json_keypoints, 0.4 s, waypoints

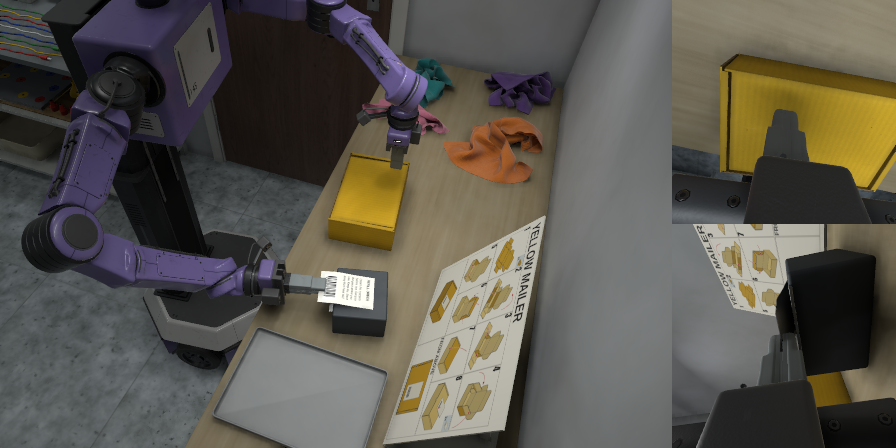R 487 -360 888, 99 13 0, 0 0 -100, 0. L 592 -4 931, 1 0 -100, -3 -100 0, 0. Base. Camera 634 -915 1766, -13 63 -76, 98 22 1
{"right": {"points": [368.4, -375.6, 887.4, 487.4, -360.3, 897.7, 487.4, -360.3, 877.4]}, "left": {"points": [590.8, -3.7, 1050.9, 591.7, -13.9, 930.9, 592.4, 6.1, 930.9]}, "base": [0.0, 0.0, 0.000]}

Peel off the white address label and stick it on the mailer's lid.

{"right": {"points": [375.2, -318.5, 930.0, 495.2, -321.6, 939.2, 495.1, -321.5, 919.2]}, "left": {"points": [590.3, -3.6, 1050.6, 590.5, -13.6, 930.6, 591.1, 6.4, 930.6]}}
